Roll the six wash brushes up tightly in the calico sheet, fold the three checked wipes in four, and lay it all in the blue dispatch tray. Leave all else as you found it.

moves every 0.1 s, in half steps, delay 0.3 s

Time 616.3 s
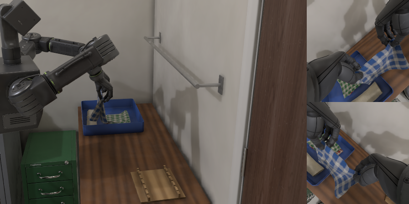C519 R446640660476597507592521534002t513534602i517548604m504550604r490546602l477548592e459568579 L439640689481597483403479491003t514466602i517453604m503450605r489455602l477453592e354587711

L496498498 B551485569
R494498495 B547486564
B539488554
B528491539
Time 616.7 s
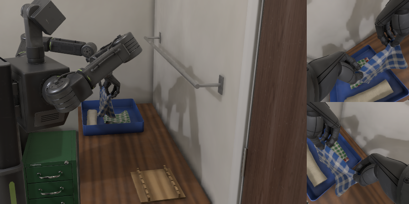C519 R452641678474597502584522550002t513534602i517548604m504550604r490546602l477548592e478568599 L440641706484597480406479473003t514466602i517453604m503450605r489455602l477453592e350587710

B516495523
hold
hold
hold
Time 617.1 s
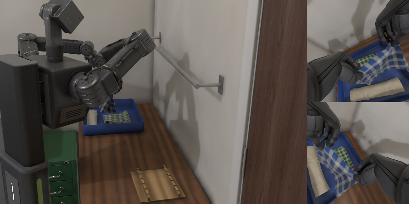C519 R453641692474597498576522561002t513534602i517548604m504550604r490546602l477548592e490568620 L437641718487597478411479460003t514466602i517453604m503450605r489455602l477453592e346587709

hold
hold
hold
R499498497
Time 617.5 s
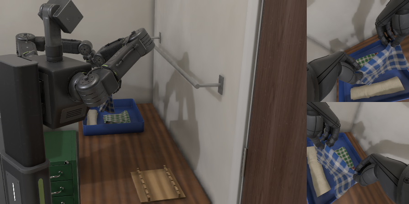C519 R451641692474597498576521562002t513534602i517548604m504550604r490546602l477548592e491568622 L435640718488597478411479459003t514466602i517453604m503450605r489455602l477453592e346587709

hold
hold
hold
hold
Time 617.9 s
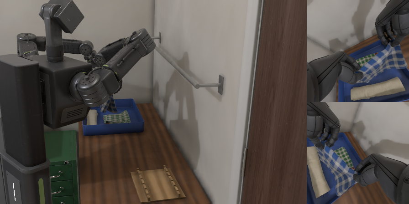C519 R452641692474597498576521562002t513534602i517548604m504550604r490546602l477548592e491568622 L436641718487597478411479459003t514466602i517453604m503450605r489455602l477453592e346587709

hold
hold
hold
hold
